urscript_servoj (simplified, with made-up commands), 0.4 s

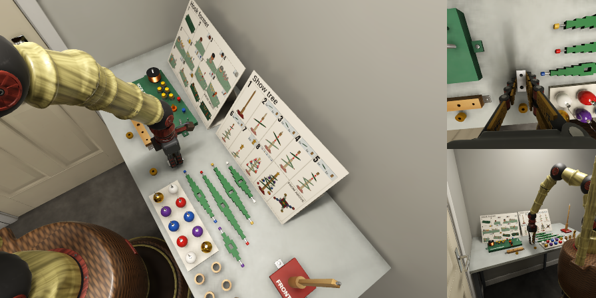R joints -16 12 44 97 0 27 -149, 495 133 30, 0 0 -100, -25 -97 0, 21. Torso joints 244. Base. Camera 350 -272 877, 32 33 -89, 73 -69 1
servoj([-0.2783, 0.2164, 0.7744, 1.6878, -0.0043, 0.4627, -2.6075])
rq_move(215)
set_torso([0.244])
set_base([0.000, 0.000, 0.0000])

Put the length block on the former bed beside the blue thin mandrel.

servoj([-0.3068, 0.2158, 0.7063, 1.6349, -0.0048, 0.5814, -2.5872])
rq_move(255)
set_base([0.000, 0.000, -0.0001])
